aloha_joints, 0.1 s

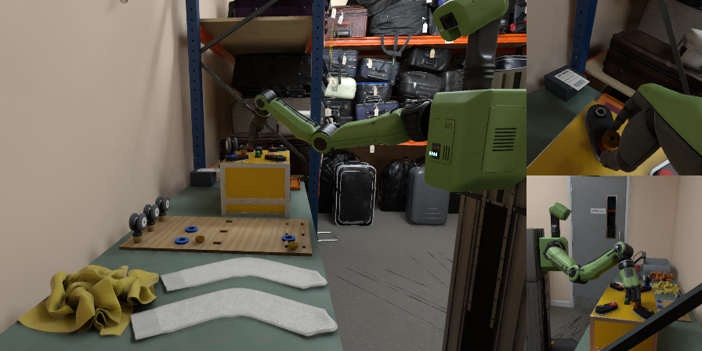R joints 62 52 58 -96 58, 524 -684 236, 24 -2 -97, -9 -100 0, 20, tips 15 22 124, 15 72 125, 7 44 73, -10 40 66. Torso joints 628. Base. Camera 704 723 391, -16 -97 -20, -99 17 0
[1.077, 0.901, 1.006, -1.672, 1.021, 0.21, 0.015, 0.022, 0.124, 0.015, 0.072, 0.125, 0.007, 0.044, 0.073, -0.010, 0.040, 0.066, 0.628, 0.000, 0.000, 0.000]

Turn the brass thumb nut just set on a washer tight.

[1.106, 0.905, 1.015, -1.684, 1.005, 0.22, 0.015, 0.021, 0.124, 0.015, 0.071, 0.125, 0.007, 0.044, 0.074, -0.010, 0.040, 0.066, 0.628, 0.000, 0.000, 0.000]
